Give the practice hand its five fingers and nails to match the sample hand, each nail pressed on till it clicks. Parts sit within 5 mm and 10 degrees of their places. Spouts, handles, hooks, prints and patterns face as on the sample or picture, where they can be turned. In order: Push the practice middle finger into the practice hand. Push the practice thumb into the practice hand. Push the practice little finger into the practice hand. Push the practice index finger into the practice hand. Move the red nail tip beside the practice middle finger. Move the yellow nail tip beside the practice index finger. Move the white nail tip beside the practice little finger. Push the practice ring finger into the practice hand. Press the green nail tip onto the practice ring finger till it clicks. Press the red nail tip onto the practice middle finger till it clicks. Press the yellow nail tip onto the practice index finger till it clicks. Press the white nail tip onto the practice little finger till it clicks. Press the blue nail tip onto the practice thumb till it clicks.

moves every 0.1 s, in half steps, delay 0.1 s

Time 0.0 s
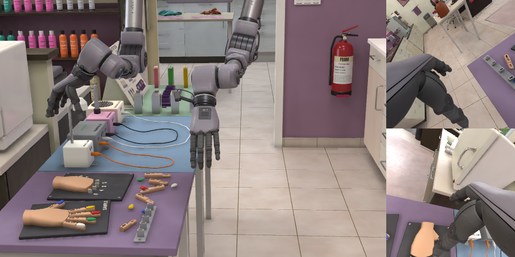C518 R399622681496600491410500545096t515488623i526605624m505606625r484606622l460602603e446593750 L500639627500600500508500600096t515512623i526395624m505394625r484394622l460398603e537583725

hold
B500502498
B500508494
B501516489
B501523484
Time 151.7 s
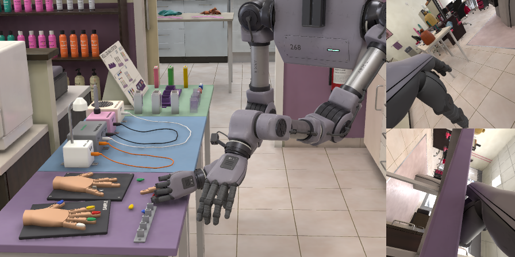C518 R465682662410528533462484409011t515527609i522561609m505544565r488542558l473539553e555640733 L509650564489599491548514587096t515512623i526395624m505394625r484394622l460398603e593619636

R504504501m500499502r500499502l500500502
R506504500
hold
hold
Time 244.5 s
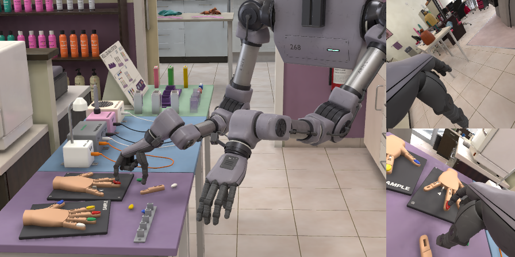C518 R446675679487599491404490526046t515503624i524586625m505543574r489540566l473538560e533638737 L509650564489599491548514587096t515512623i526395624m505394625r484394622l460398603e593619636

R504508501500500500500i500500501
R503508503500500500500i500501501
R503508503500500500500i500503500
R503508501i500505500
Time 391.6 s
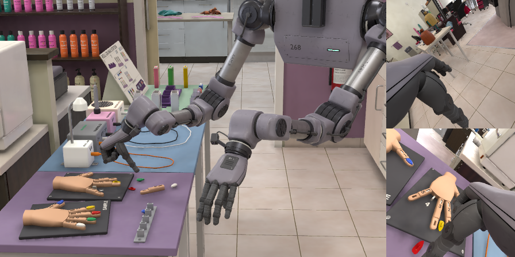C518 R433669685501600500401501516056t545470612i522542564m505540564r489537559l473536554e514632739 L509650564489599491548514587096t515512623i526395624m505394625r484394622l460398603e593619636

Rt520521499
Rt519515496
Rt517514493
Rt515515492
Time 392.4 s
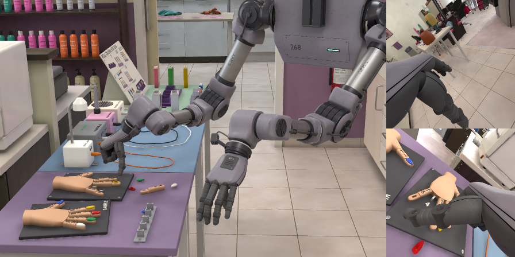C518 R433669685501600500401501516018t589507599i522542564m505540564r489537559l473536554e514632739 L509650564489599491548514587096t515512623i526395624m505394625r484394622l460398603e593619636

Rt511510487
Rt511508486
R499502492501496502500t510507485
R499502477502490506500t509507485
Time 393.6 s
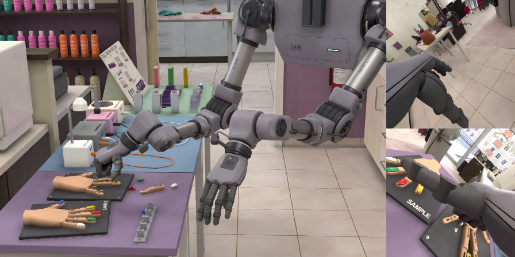C518 R429671656481598501405482477000t618535550i522542564m505540564r489537559l473536554e520634716 L509650564489599491548514587096t515512623i526395624m505394625r484394622l460398603e593619636

R493506431496472514500
R493502452497480511500
R495502472498488507500
R499502490
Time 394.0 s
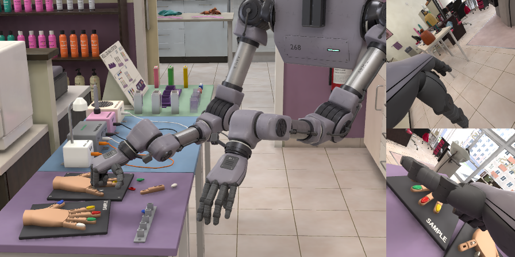C518 R427672643472596495412473460000t618535549i522542564m505540564r489537559l473536554e521633710 L509650564489599491548514587096t515512623i526395624m505394625r484394622l460398603e593619636

hold
hold
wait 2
R499500503
hold
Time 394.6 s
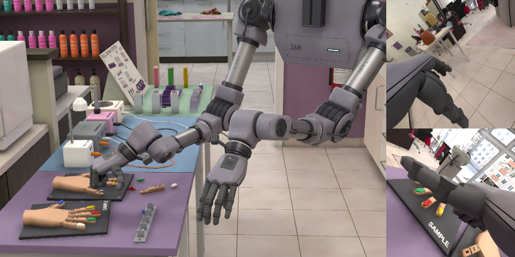C518 R427672642472596495413472460000t618535549i522542564m505540564r489537559l473536554e520633710 L509650564489599491548514587096t515512623i526395624m505394625r484394622l460398603e593619636

hold
hold
R490514488
R478528478
R474534471
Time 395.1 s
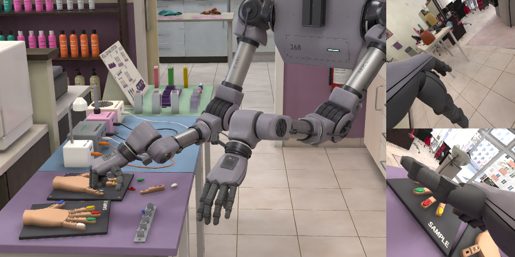C518 R425674641472596495413472460000t618535549i522542564m505540564r489537559l473536554e519631707 L509650564489599491548513587096t515512623i526395624m505394625r484394622l460398603e593619636

R474538472500502500500
R484534482
R495526491500500500500
R499514498
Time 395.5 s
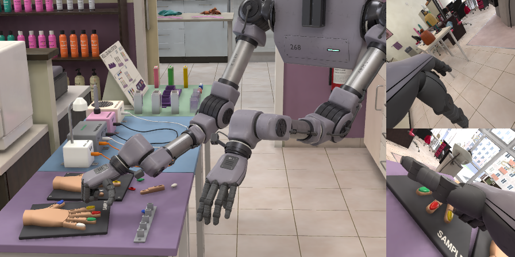C518 R420682636472596495413472460000t618535549i522542564m505540564r489537559l473536554e515628701 L509650564489599491548514587096t515512623i526395624m505394625r484394622l460398603e593619636

hold
hold
R500500500
hold
R502504499
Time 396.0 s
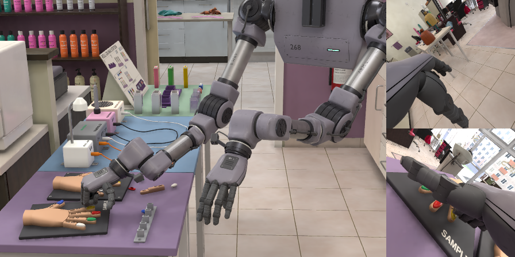C518 R420683636472596495413472460000t618535549i522542564m505540564r489537559l473536554e515627700 L509650564489599491548514587096t515512623i526395624m505394625r484394622l460398603e593619636

R502506499499498498500
R500508500
R498506501
R500504500
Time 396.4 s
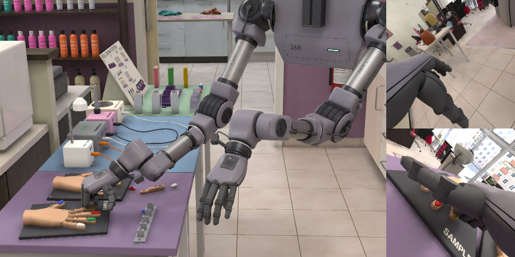C518 R421684636473596495413473459000t618535549i522542564m505540564r489537559l473536554e515627700 L509650564489599491548514587096t515512623i526395624m505394625r484394622l460398603e593619636

hold
R500502500
R500502500
R500502500
R500504500m500500499
R500500500m500501499
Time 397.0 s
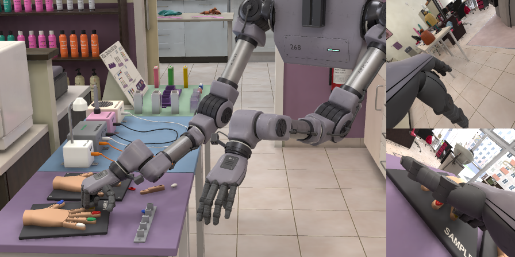C518 R420685636472596495413473459000t618535549i522542564m505540564r489537559l473536554e514627700 L509650564489599491548514587096t515512623i526395624m505394625r484394622l460398603e593619636

Rm500501499
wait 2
Rm500499501
Rm500498501
Rm500498502
R500502500
R500504500
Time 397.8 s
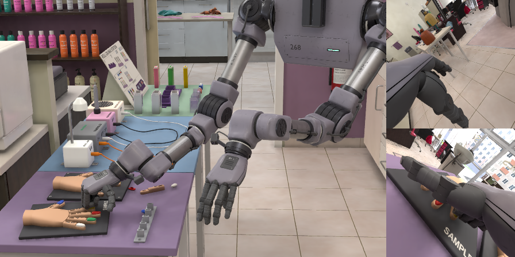C518 R421685636473596495413473459000t618535549i522542564m505539565r489537559l473536554e514627700 L509650564489599491548514587096t515512623i526395624m505394625r484394622l460398603e593619636

R500504500501502502500m500501499
Rm500503498
R502502499i500501500m500504497
hold
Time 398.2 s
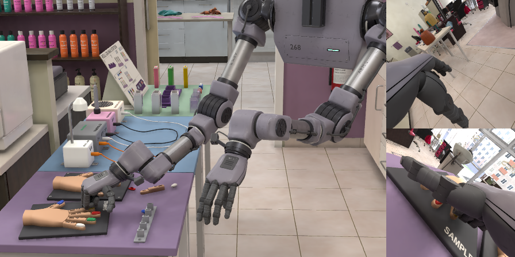C518 R420685636472596495413472460000t618535549i522542563m505541564r489537559l473536554e514627700 L509650564489599491548514587096t515512623i526395624m505394625r484394622l460398603e593619636

Rm500501499
Rm500498501
R500506500m500496502
Ri500499501m500495502
R503506501m500496502
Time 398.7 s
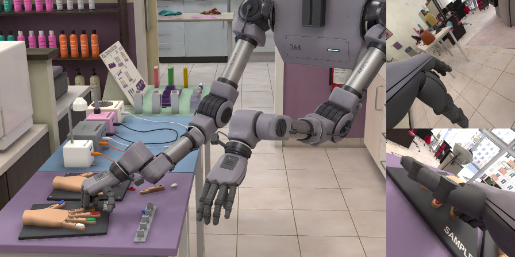C518 R420685635471596495413472460000t618535549i522542564m505539564r489537559l473536554e514627700 L509650564489599491548514587096t515512623i526395624m505394625r484394622l460398603e593619636

Ri500499501
Ri500499500m500501500
Rm500504498
R503508501i500500499m500505498
R503512501i500501499m500505498
Ri500502499m500504499
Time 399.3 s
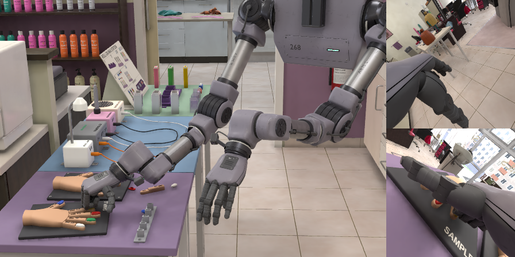C518 R420685635471596495413472460000t618535549i522541564m505542563r489537559l473536554e514627700 L509650564489599491548514587096t515512623i526395624m505394625r484394622l460398603e593619636

R503512503m500501501
Rm500497503
Ri500500501m500496503
Ri500499502m500496502
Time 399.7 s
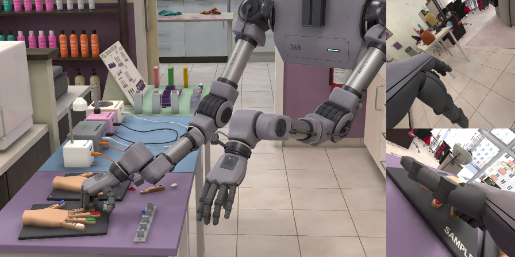C518 R420685635471596494413471460000t618535549i522543563m505541564r489537559l473536554e515627700 L509650564489599491548514587096t515512623i526395624m505394625r484394622l460398603e593619636

R503508503i500498502m500495502
R503500501501500502500i500497503m500496500
R503498503500500506500i500498502m500499498
R503496503497498509500i500499500m500503496
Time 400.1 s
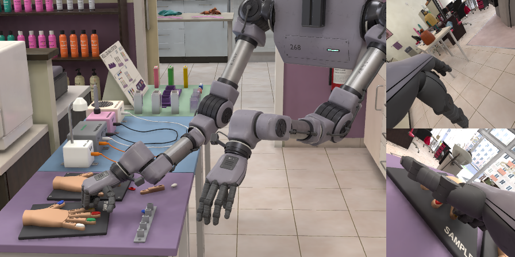C518 R421685635469595494413469460000t618535549i521540565m505536565r489537559l473536554e515628701 L509650564489599491548514587096t515512623i526395624m505394625r484394622l460398603e593619636

Ri500502498m500504498
hold
R499498498m500501501
hold
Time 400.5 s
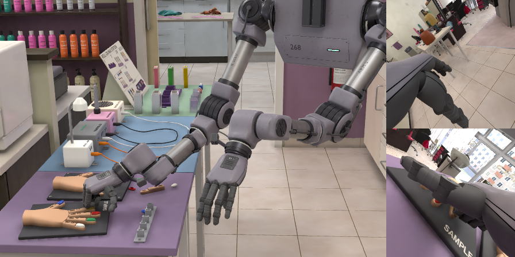C518 R421685636466594493415466460000t618535549i522542564m505540563r489537559l473536554e516628702 L509650564489599491548514587096t515512623i526395624m505394625r484394622l460398603e593619636

hold
hold
R500502500498500501500
R500504500
R498504501499500503500
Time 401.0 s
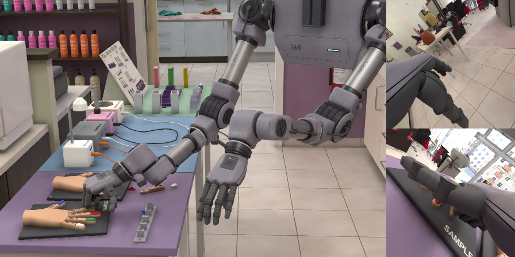C518 R421685636466594492415466460000t618535549i522542563m505540564r489537559l473536554e516629702 L509650564489599491548514587096t515512623i526395624m505394625r484394622l460398603e593619636

R498500501
R500500500500500500500
hold
R500500500
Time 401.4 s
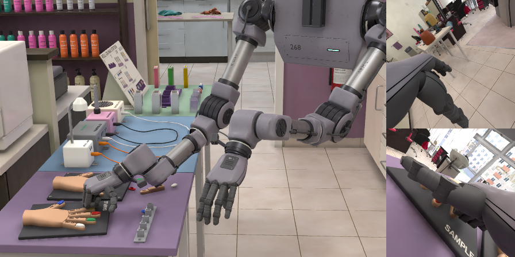C518 R421685636466594492415465460000t618535549i522542563m505540564r489537559l473536554e516629702 L509650564489599491548514587096t515512623i526395624m505394625r484394622l460398603e593619636

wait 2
R500502500
hold
R500502500
hold
Ri500500501
hold
R501504502
R501506502
hold
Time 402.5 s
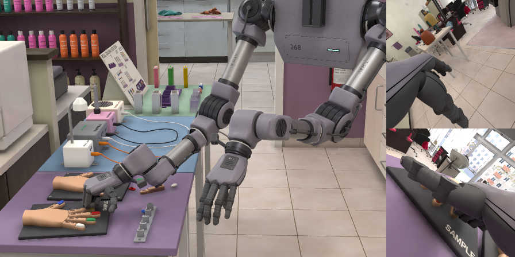C518 R421685635465593492415465460000t618535549i522542563m505540564r489537559l473536554e516628702 L509650564489599491548514587096t515512623i526395624m505394625r484394622l460398603e593619636

Ri500499502
hold
Rm500500501
R501506502
R501508502
R501510502i500501501
hold
R501510504i500501501m500500499
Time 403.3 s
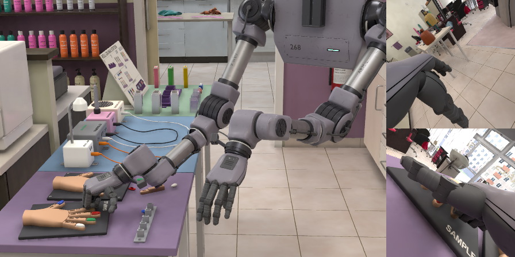C518 R420685635465593492415465460000t618535549i522542563m505540564r489537559l473536554e515628702 L509650564489599491548514587096t515512623i526395624m505394625r484394622l460398603e593619636

hold
Ri500501502
Ri500500503m500500499
R503504503
R503498503i500499503m500499499
R505496503501500497500i500499502
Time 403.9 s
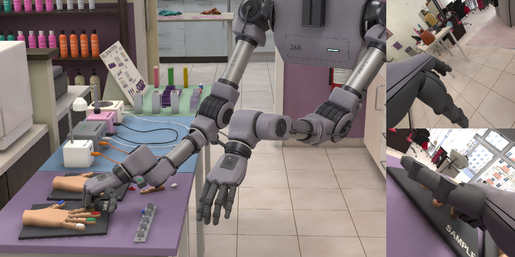C518 R421685635465593492415465460000t618535549i522542565m505540563r489537559l473536554e516629702 L509650564489599491548514587096t515512623i526395624m505394625r484394622l460398603e593619636

R508494504503500495500i500499500m500500501
Ri500499498
Ri500500498
R502500499
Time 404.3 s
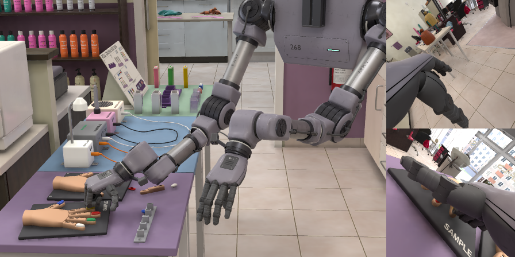C518 R422684636467594493414467460000t618535549i522541565m505540564r489537559l473536554e517629703 L509650564489599491548514587096t515512623i526395624m505394625r484394622l460398603e593619636

Ri500501499
hold
R500502500499500498500
R500504500501500497500
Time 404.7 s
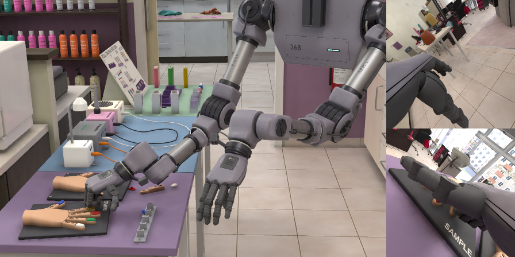C518 R422684636468594493414468460000t618535549i522542563m505540564r489537559l473536554e517629703 L509650564489599491548514587096t515512623i526395624m505394625r484394622l460398603e593619636

R500504500
hold
hold
hold
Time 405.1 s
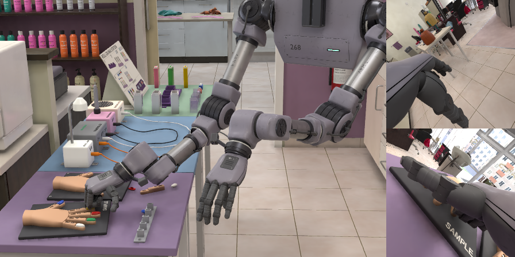C518 R422685636469595494414469460000t618535549i522542563m505540564r489537559l473536554e517629702 L509650564489599491548514587096t515512623i526395624m505394625r484394622l460398603e593619636

R500502500
hold
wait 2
R503504501
R503506501
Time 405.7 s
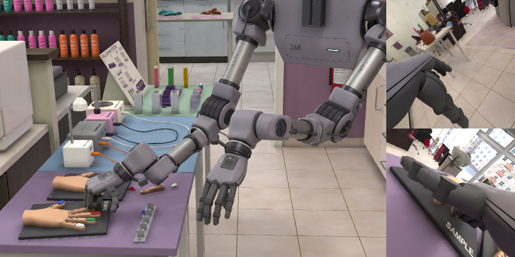C518 R422685636468595493414468460000t618535549i522542563m505540564r489537559l473536554e517629702 L509650564489599491548514587096t515512623i526395624m505394625r484394622l460398603e593619636

R503506501m500500499
hold
Ri500500501
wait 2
R505512503
R508518504m500499500
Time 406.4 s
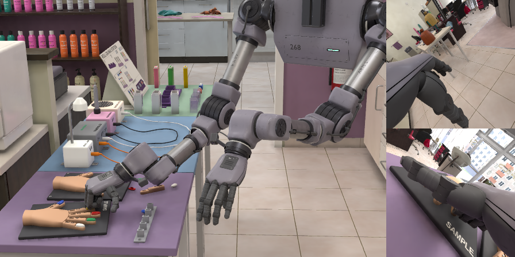C518 R422685636468595493414468460000t618535549i522542564m505540564r489537559l473536554e517629702 L509650564489599491548514587096t515512623i526395624m505394625r484394622l460398603e593619636

R508520506i500500499
Rm500499501
hold
R509518503m500501500
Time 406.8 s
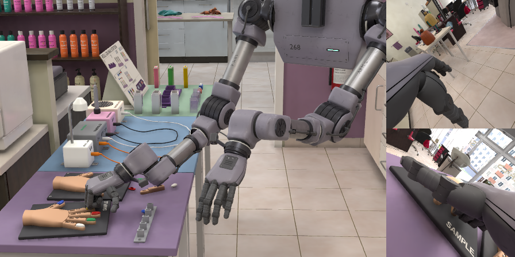C518 R422686636467594493414467460000t618535549i522542563m505539564r489537559l473536554e517629703 L508650564489599491548514587096t515512623i526395624m505394625r484394622l460398603e593619636

Ri500499500
Rm500502499
R506512505i500498501
R503506503
R501498504500500500500i500498501m500499501
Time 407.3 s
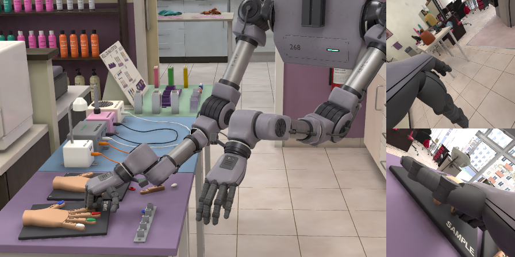C518 R422685636468594493414468460000t618535549i522541563m505541563r489537559l473536554e517629702 L508650564489599491548514587096t515512623i526395624m505394625r484394622l460398603e593619636

R499488503500500500500m500498501
R497480503i500501500m500498501
R496474501
R498484501m500500499
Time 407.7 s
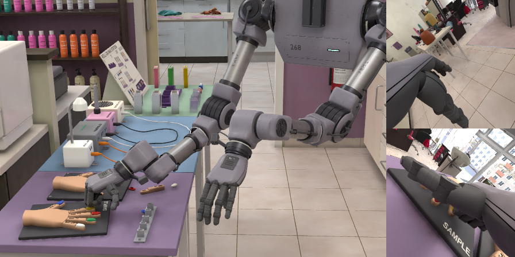C518 R422683637468595493414468460000t618535549i522541564m505540564r489537559l473536554e517630704 L509650564489599491548514587096t515512623i526395624m505394625r484394622l460398603e593619636

Rm500501499
hold
hold
R502484506502502499500
